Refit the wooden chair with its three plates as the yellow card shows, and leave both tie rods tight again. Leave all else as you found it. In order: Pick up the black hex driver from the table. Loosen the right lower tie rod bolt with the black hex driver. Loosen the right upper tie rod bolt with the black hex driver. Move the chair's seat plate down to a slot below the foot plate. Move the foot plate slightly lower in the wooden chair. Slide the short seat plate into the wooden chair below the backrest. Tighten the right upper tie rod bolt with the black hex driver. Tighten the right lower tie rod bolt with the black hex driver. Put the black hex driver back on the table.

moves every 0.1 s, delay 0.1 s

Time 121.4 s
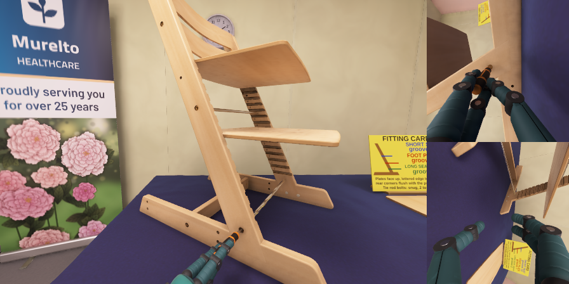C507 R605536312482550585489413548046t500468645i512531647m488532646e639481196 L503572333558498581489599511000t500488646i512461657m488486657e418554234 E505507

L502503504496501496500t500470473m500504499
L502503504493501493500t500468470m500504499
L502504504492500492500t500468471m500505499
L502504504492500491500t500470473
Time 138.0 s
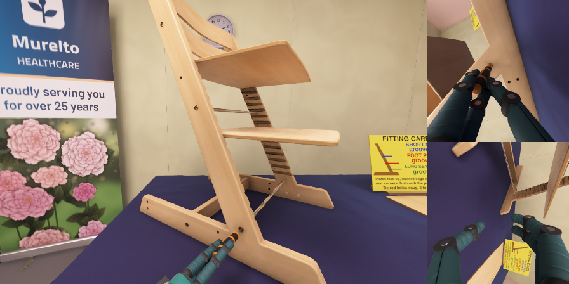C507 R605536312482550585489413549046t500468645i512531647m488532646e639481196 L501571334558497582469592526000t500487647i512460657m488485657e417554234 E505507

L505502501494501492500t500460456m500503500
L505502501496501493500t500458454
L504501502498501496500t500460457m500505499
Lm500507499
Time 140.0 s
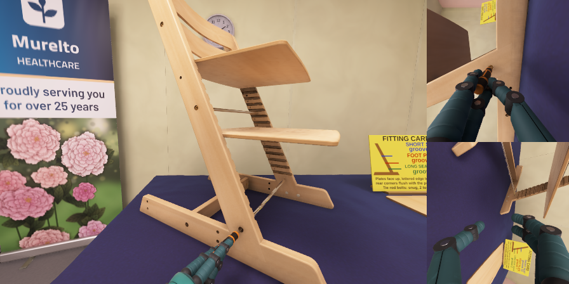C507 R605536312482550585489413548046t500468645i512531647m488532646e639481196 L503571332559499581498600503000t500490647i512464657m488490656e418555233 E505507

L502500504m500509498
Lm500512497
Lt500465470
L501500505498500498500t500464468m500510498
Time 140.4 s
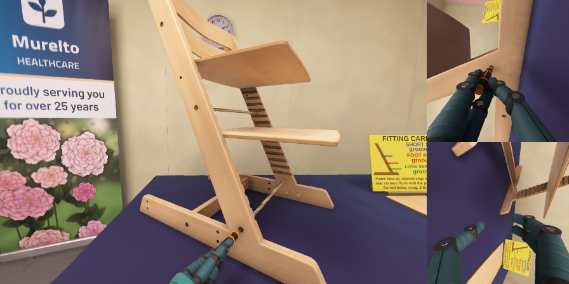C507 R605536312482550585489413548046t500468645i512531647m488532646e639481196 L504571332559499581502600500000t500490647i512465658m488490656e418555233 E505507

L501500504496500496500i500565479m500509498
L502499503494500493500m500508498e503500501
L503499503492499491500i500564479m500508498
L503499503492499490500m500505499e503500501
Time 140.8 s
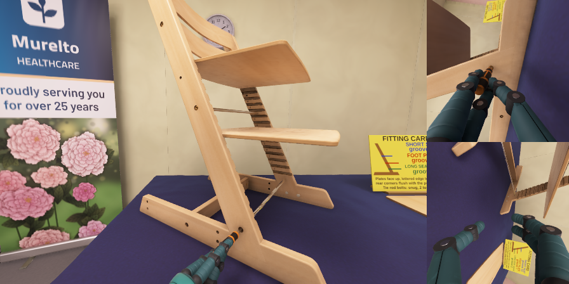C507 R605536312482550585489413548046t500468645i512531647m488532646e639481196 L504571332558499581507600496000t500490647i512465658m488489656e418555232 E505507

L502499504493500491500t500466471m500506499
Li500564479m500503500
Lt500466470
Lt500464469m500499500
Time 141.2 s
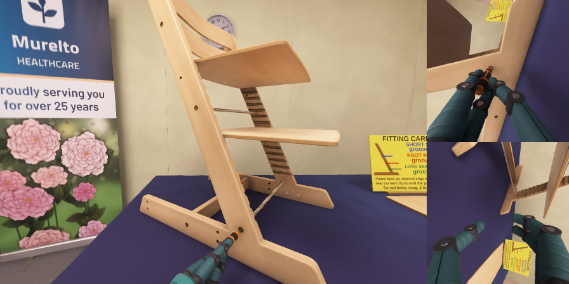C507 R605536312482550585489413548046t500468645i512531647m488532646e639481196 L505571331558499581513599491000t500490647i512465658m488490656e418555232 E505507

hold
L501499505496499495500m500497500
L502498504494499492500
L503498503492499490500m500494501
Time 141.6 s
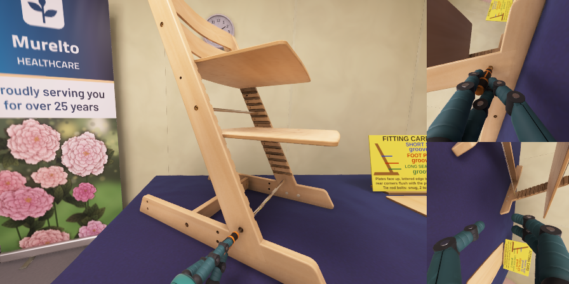C507 R605536312482550585489413548046t500468645i512531647m488532646e639481196 L505571331558500582516598490000t500490647i512465658m488489656e419556232 E505507

L502498503491499488500m500495500
L502498504492499490500t500467472m500492501
L501498505495500493500
Lm500489501
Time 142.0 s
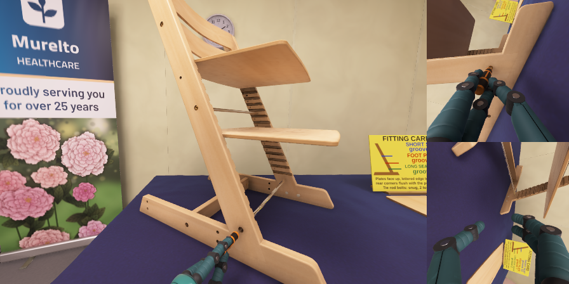C507 R605536312482550585489413549046t500468645i512531647m488532646e639481196 L505570331557500582525595482000t500491648i512465658m488489656e420556230 E505507

L501499505m500490501
Lm500487501
hold
L501498504496499496500m500484501
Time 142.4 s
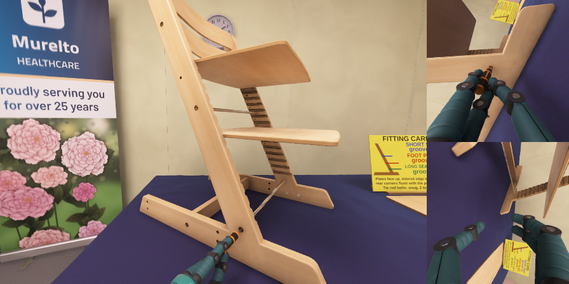C507 R605536312482550585489413548046t500468645i512531647m488532646e639481196 L505571331558500582526595482000t500491648i512465658m488488656e419556231 E505507

L502498504494498493500m500485501
L502498504493498490500m500482501
L502498504492498489500
L502498504493499491500t500467473m500480501
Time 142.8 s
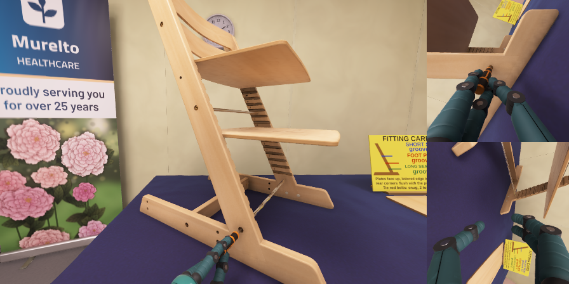C507 R605536312482550585489413549046t500468645i512531647m488532646e639481196 L506570330557500582534591476000t500491648i512464658m488487656e421557229 E505507

Lm500480501
Lm500478501
Lt500468473
Lm500480501
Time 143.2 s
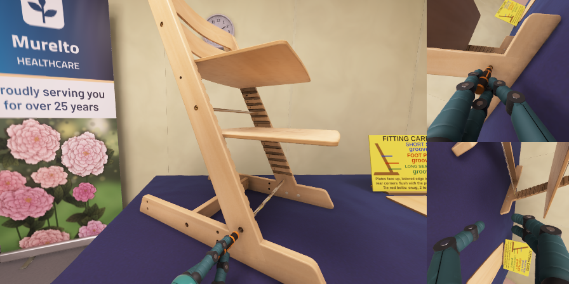C507 R605536312482550585489413549046t500468645i512531647m488532646e639481196 L506570330557501582538589473000t500491648i512464658m488487657e422557228 E505507

L501498505497499496500
L502498504494498492500
L502498504492498490500
L502498504492499489500e505501500
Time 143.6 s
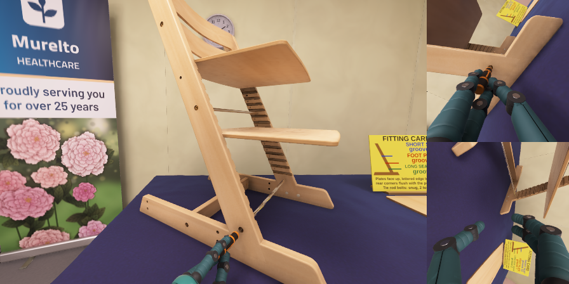C507 R605536312482550585489413549046t500468645i512531647m488532646e639481196 L506570330556501583543586471000t500491647i512464658m488486657e423558227 E505507

L501498504494499490500t500468473e502500502
Le502500503
L501498505497500496500t500463474
Lt500464475
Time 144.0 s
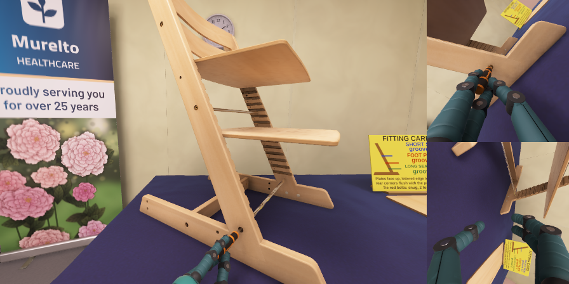C507 R605536312482550585489413549046t500468645i512531647m488532646e639481196 L507570330555501584549581467000t500490647i512465658m488486657e424558227 E505507

hold
Lt500468477i500565480m500481501
L500497505496500495500t500469478
L501497505494500491500i500567479
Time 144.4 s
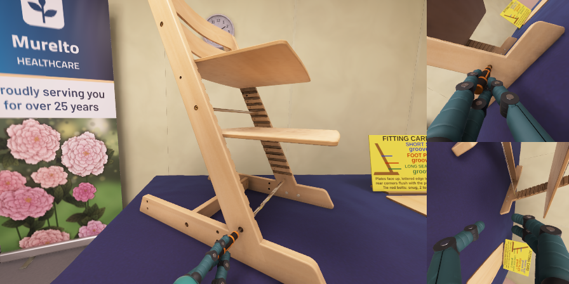C507 R605536312482550585489413548046t500468645i512531647m488532646e639481196 L507570330555501583549580466000t500489648i512463657m488484657e424558227 E505507

L501496505493500489500
L501496505492500488500i500566480m500482500
L501497505493500489500i500567479m500481500
L501497505495500492500i500566480
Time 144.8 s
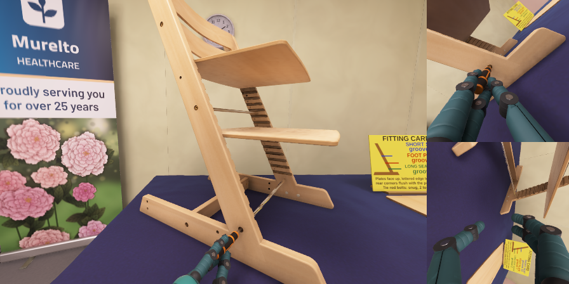C507 R605536312482550585489413549046t500468645i512531647m488532646e639481196 L507570329555502583556573461000t500489648i512463657m488483657e425559225 E505507

Li500567479
Li500566480
Li500567479
L501498505495500492500t500469477i500566480
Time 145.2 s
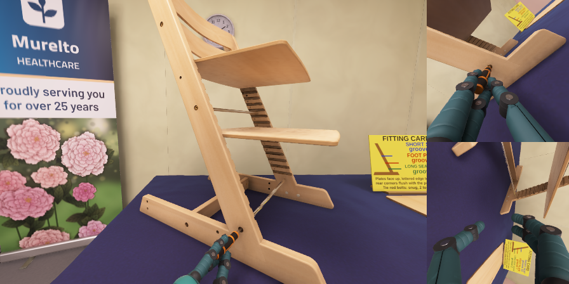C507 R605536312482550585489413549046t500468645i512531647m488532646e639481196 L507570329555502583557572461000t500489648i512463657m488483657e426559225 E505507

L502498504493500489500i500567479
L502498504491500487500i500566480
L502498504490501485500t500468477i500567479
L502498504491501487500t500472474i500567480
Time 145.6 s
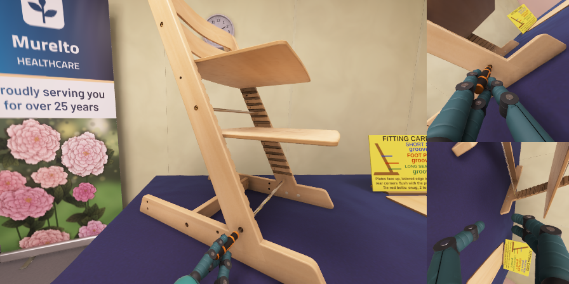C507 R605536312482550585489413549046t500468645i512531647m488532646e639481196 L508569329555502584563565457000t500489648i512462657m488483657e427559224 E505507

hold
Lt500471473i500568479
Lt500470473
Lt500469473
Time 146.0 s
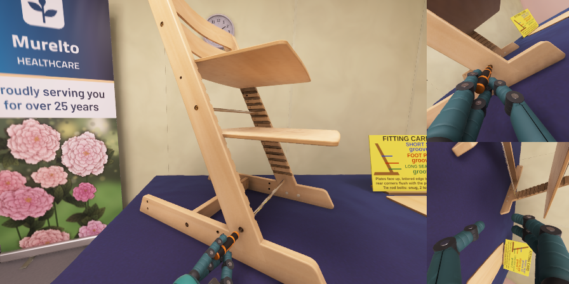C507 R605536312482550585489413549046t500468645i512531647m488532646e639481196 L508569329555501583568557454000t500490647i512463658m488484657e427559224 E505507

L501500504497500497500i500566480
L503499503495499494500t500468472i500567479
L503498503494499491500t500469473i500566480
L503498503493500490500t500470474i500567479
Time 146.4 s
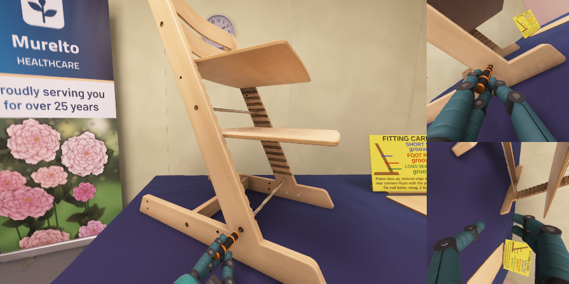C507 R605536312482550585489413549046t500468645i512531647m488532646e639481196 L508568329554502584571552453000t500490647i512463658m488483657e427559224 E505507

L502498503494501492500i500565480
Li500566479m500481500
Lt500472476i500565480
Lt500471476i500566479
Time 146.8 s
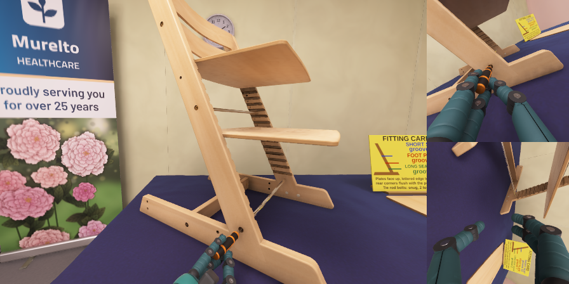C507 R605536312482550585489413549046t500468645i512531647m488532646e639481196 L508568329555502584575544450000t500491647i512464658m488483657e426559224 E505507

Lt500470475i500565480
L502499504497500495500t500469474i500566479
L503498503495499492500t500471476i500565480
L503498503494499490500t500469475i500566479
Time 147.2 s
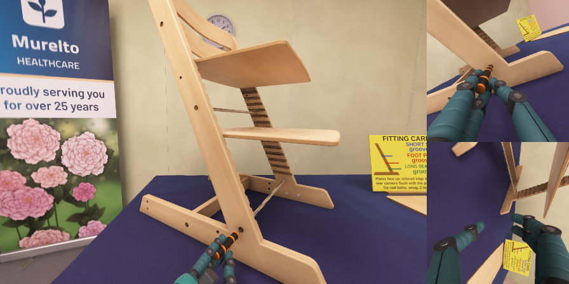C507 R605536312482550585489413549046t500468645i512531647m488532646e639481196 L508568329554502584576541450000t500491647i512464658m488483657e427559224 E505507

L502497504493500489500t500471477i500564480m500481500
L502497504494501491500t500469475i500565479
L501498504496500494500t500471477i500564480
L501499505498500496500t500470476i500565479m500483500
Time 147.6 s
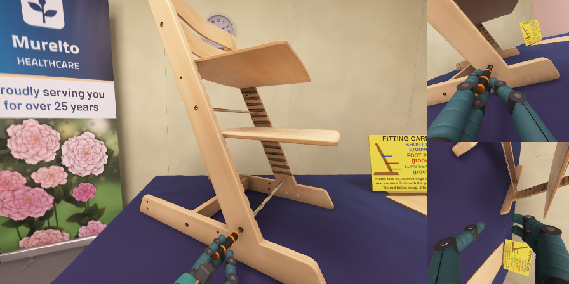C507 R605536312482550585489413549046t500468645i512531647m488532646e639481196 L509567329554503584580531448002t500491647i512464658m488481657e427559224 E505507

Lt500469475i500564480
Lt500468475i500565479m500484500
L501499504497500495500t500470477i500564480
L502499504495500492500t500467475i500565479
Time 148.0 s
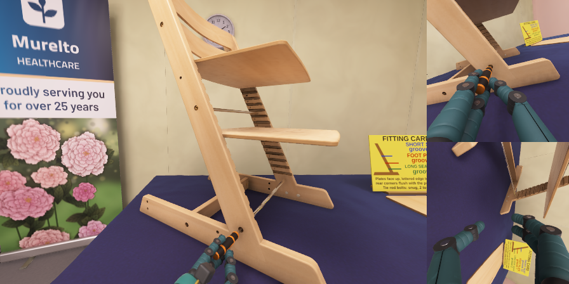C507 R605536312482550585489413548046t500468645i512531647m488532646e639481196 L509567329554503584580530448002t500491647i512464658m488480657e427559224 E505507

L502498504494500489500t500468475i500564480
L502498504493500488500t500469477i500565479m500485500
L501498505494500490500t500469478i500564480m500486500
Li500565479m500487500
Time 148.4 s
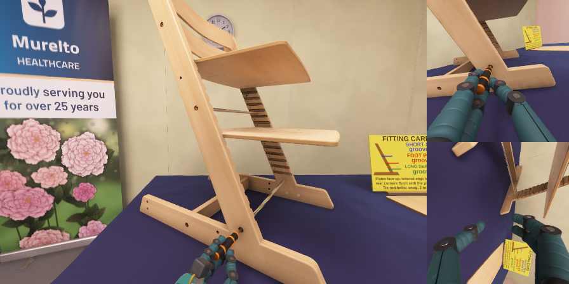C507 R605536312482550585489413549046t500468645i512531647m488532646e639481196 L509566329554503584583517447002t500491648i512465658m488479658e427559224 E505507

L501500505t500468478i500564480m500488499
Lt500468478i500565479m500488499
Lt500467477i500564480m500489499
L501500505497500495500t500468478i500566479m500489499
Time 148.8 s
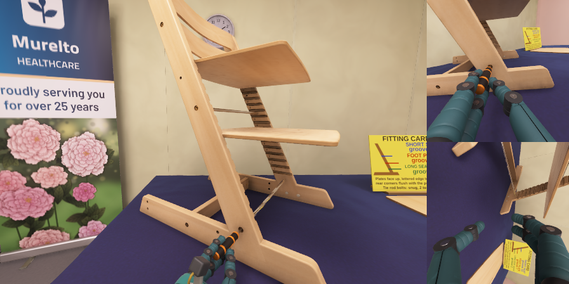C507 R605536312482550585489413548046t500468645i512531647m488532646e639481196 L509566328554503584583515446002t500490648i512464658m488478658e427559224 E505507

L501499505495499491500i500564480m500490499
L501499505493498488500t500469479i500566479m500491499
L501498505493499488500m500491498
L501499505494499490500i500564480m500492498
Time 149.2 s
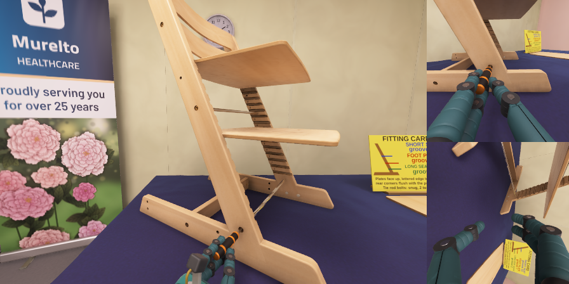C507 R605536312482550585489413549046t500468645i512531647m488532646e639481196 L509566328554503584584506446002t500490649i512465658m488477658e427559224 E505507

Lt500469479
L501500505497500494500i500566479m500498498
Li500565480m500500498
Li500566479m500506497
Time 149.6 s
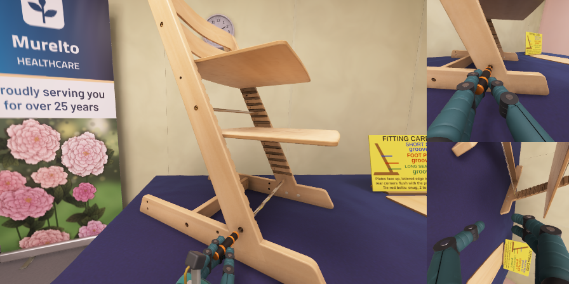C507 R605536312482550585489413548046t500468645i512531647m488532646e639481196 L509565328553503585585501447002t500489649i512464658m488476656e428559224 E505507

L501500505497500494500t500469479m500507497
L501499504494501490500m500504499
L501498504493501487500t500467478i500564480m500506499
L501499505492501487500i500566479m500508499
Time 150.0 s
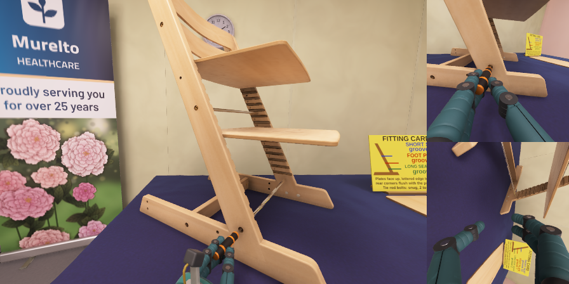C507 R605536312482550585489413549046t500468645i512531647m488532646e639481196 L509565328553504585585495447002t500489649i512464658m488476656e427559224 E505507

L501499505493501488500t500468478i500564480m500510499
Lt500467477i500566479m500512498
Lm500516497
Lt500465476m500516497
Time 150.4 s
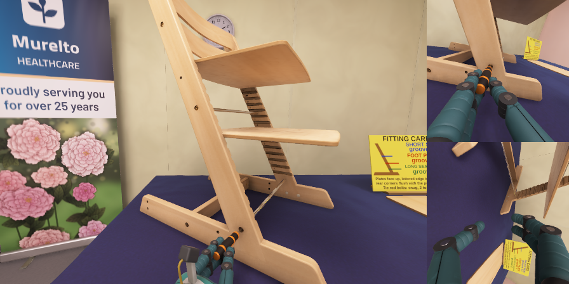C507 R605536312482550585489413549046t500468645i512531647m488532646e639481196 L509564328554505584584484447004t500490649i512463658m488476657e426559225 E505507

Lm500518497
Lt500463474m500519497
L502500505498499496500m500521496
L502498505496499493500t500462473m500521496
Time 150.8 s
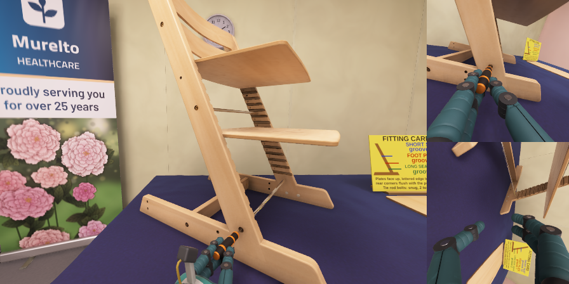C507 R605536312482550585489413548046t500468645i512531647m488532646e639481196 L509564328554504584583482447003t500490649i512463658m488476657e427559224 E505507

L501497505494499490500m500522496
L501497505493499489500t500460472m500524495
L501498505495499491500m500526495
Lt500459470m500526494
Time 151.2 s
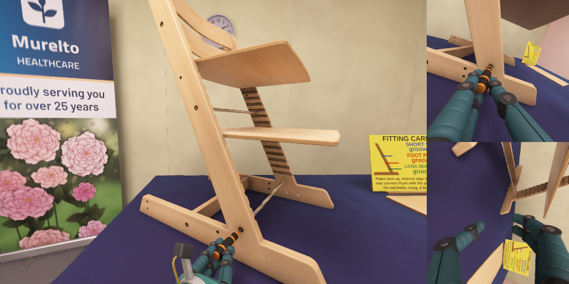C507 R605536312482550585489413548046t500468645i512531647m488532646e639481196 L509564328554505584581469450001t500490649i512463658m488479657e427559224 E505507

Lt500461471m500522495
Lt500459469m500520495
Lt500459470m500520494
L501499505497498496500t500458467m500519495
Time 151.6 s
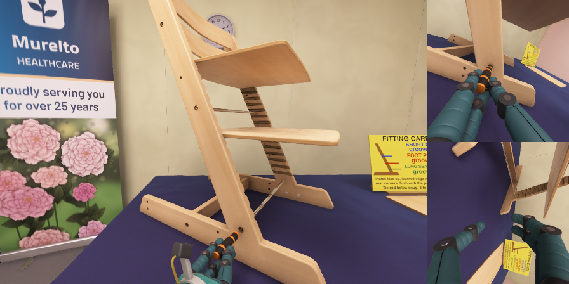C507 R605536312482550585489413548046t500468645i512531647m488532646e639481196 L509563328554504584581468450000t500490649i512463658m488487656e427559224 E505507

L501498505494498492500m500520494
L500497506493498490500t500457465m500519495
L500497506493498489500t500458465m500520494
L500498506494498490500t500456463
